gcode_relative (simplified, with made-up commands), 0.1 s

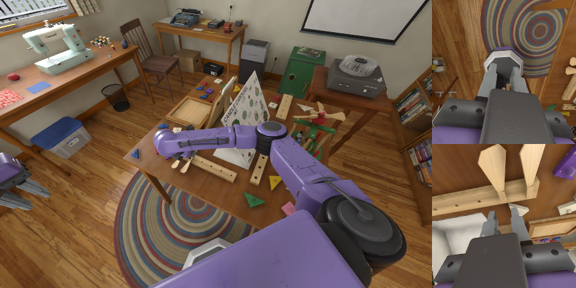R 535 -77 837, 30 -36 -88, 77 64 0, 26. L 400 330 1051, 0 0 -100, 50 -87 0, 27. Base. Camera 107 -29 1428, 57 -24 -79, -39 -92 0

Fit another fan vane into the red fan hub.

T1 G91 G1 X0.5 Y-0.2 Z-7.4
